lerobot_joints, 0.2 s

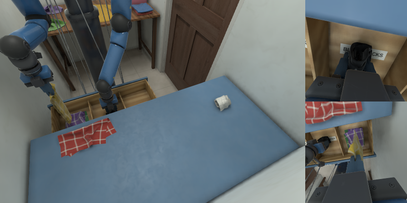R joints 8 -23 128 0 -106 -8, 287 -244 929, 0 0 -100, 0 -100 0, 3. L joints -48 7 46 0 -53 48, 292 -19 653, 0 0 -100, 0 -100 0, 39. Torso joints 787. Base. Camera 868 -17 1444, -55 27 -79, 41 91 2
{"right_j1.pos": 7.8, "right_j2.pos": -22.9, "right_j3.pos": 128.5, "right_j4.pos": 0.1, "right_j5.pos": -105.6, "right_j6.pos": -7.7, "right_grip.pos": 3, "left_j1.pos": -47.8, "left_j2.pos": 7.4, "left_j3.pos": 45.8, "left_j4.pos": 0.2, "left_j5.pos": -53.2, "left_j6.pos": 47.5, "left_grip.pos": 41, "t1.pos": 787.1, "forward.pos": 0.0, "left.pos": 0.0, "turn_left.pos": 0.0}

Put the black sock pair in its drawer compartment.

{"right_j1.pos": 7.8, "right_j2.pos": -22.9, "right_j3.pos": 128.5, "right_j4.pos": 0.1, "right_j5.pos": -105.6, "right_j6.pos": -7.7, "right_grip.pos": 0, "left_j1.pos": -47.8, "left_j2.pos": 7.4, "left_j3.pos": 45.9, "left_j4.pos": 0.2, "left_j5.pos": -53.3, "left_j6.pos": 47.5, "left_grip.pos": 44, "t1.pos": 787.1, "forward.pos": 0.0, "left.pos": 0.0, "turn_left.pos": 0.0}
